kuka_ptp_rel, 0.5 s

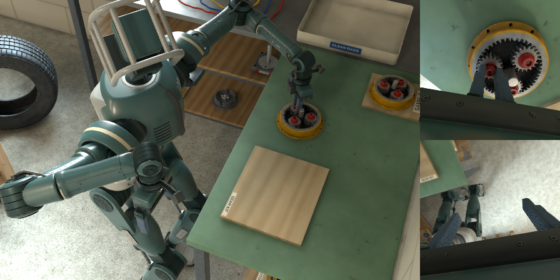R joints 18 118 16 126 -48 99 -141, 260 -325 335, 0 0 -100, 0 -100 0, 110. L joints 84 82 -95 104 -94 79 -114, 392 442 59, 0 1 -100, 69 -72 0, 17. Torso joints 410. Base. Camera 730 -944 1500, -29 58 -76, 90 43 -2

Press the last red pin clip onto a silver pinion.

R: PTP_REL {A1 -1.13, A2 0.67, A3 0.54, A4 -0.19, A5 0.12, A6 -0.65, A7 -0.07}
L: PTP_REL {A1 1.87, A2 -1.23, A3 -5.80, A4 -1.75, A5 -0.21, A6 -3.89, A7 -0.33}
L: GRIP(8.6)
